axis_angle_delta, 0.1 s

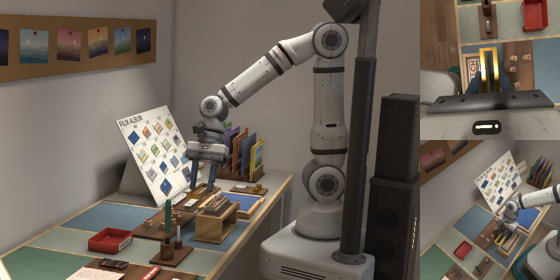R 322 253 132, -8 39 -92, 98 22 0, 39. Camera -505 1648 581, 49 -85 -19, -86 -51 4

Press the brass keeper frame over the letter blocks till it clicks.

position: -3.6 -1.9 -0.9; rotation: -0.46 0.78 0.42 0.4; gripper: 0.8
